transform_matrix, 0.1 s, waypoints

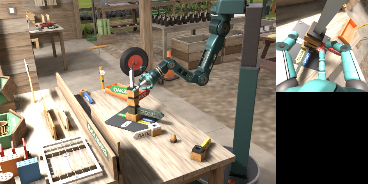R 519 282 235, 73 -14 -67, -20 -98 0, 64, tips 0 -79 152, 18 10 153, -18 11 153. Base. Camera -121 1880 892, 36 -86 -38, -93 -37 -5
matrix: 0.656 -0.195 0.729 0.519 -0.134 -0.981 -0.142 0.282 0.743 -0.004 -0.670 0.235; gripper: 0.064; thumb: 0.000 -0.079 0.152; index: 0.018 0.010 0.153; middle: -0.018 0.011 0.153
base: 0.000 0.000 0.000

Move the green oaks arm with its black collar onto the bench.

matrix: 0.660 -0.188 0.728 0.532 -0.126 -0.982 -0.139 0.280 0.741 0.000 -0.672 0.222; gripper: 0.066; thumb: 0.000 -0.081 0.153; index: 0.018 0.011 0.153; middle: -0.019 0.011 0.154
base: 0.000 0.000 -0.001
